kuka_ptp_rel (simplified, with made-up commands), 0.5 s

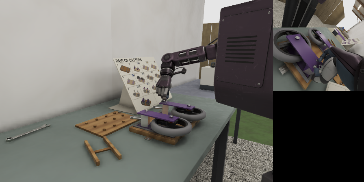R joints 89 22 -104 64 133 -81 -101, 498 -44 83, 0 0 -100, -70 71 1, 13, tips 14 22 90, 15 57 92, 5 37 62, -8 34 55, -18 33 50. Torso joints 642. Base. Camera -223 436 307, 89 -41 -21, -41 -91 1

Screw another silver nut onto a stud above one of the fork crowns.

PTP_REL {A1 4.33, A2 -3.31, A3 -4.93, A4 -1.82, A5 5.29, A6 0.33, A7 -0.81}
GRIP(12.9)
SET_torso({t1 -4.4})
